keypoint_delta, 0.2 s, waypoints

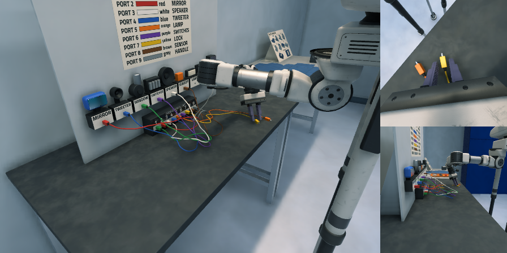R 299 478 959, 13 88 -46, -96 0 -27, 27. Base. Camera 497, -2 47 88, 100 4 0

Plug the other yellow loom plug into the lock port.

R500500500474501492526501507 B500500500
